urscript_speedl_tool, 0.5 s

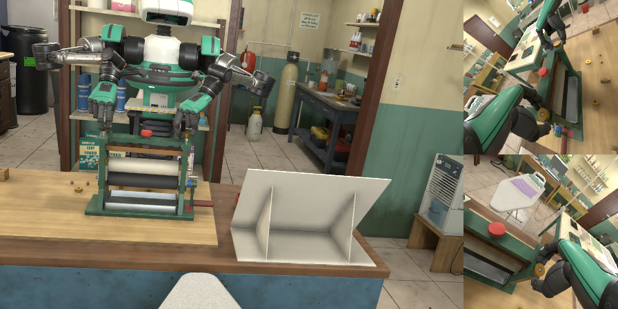R -351 351 1211, -1 100 -1, 4 0 -100, 33, tips 15 22 124, 24 71 125, 6 70 126, -10 40 60, -21 39 54. L -104 350 1240, 1 100 0, 72 -1 69, 33, tips 16 -23 124, 23 -70 125, 6 -71 124, -10 -41 58, -22 -40 53. Base. Camera 630, 4 31 95, 99 -12 0

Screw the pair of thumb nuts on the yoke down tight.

speedl(in_tool([-0.001, -0.001, 0.001, 0.01, -0.01, -1.85]), a=5) # right
rq_move(182) # right
set_thumb([0.000, 0.013, 0.001]) # right
set_index([0.000, -0.008, 0.000]) # right
set_middle([0.000, -0.012, 0.000]) # right
set_ring([0.000, 0.000, 0.011]) # right
set_little([-0.001, -0.001, 0.008]) # right
speedl(in_tool([0.000, -0.001, 0.000, 0.01, 0.00, -1.87]), a=5) # left
rq_move(184) # left
set_thumb([0.000, -0.011, 0.000]) # left
set_index([0.000, 0.008, 0.000]) # left
set_middle([0.000, 0.010, 0.001]) # left
set_ring([0.000, 0.000, 0.012]) # left
set_little([0.000, 0.003, 0.013]) # left
set_base([0.000, 0.000, 0.000])
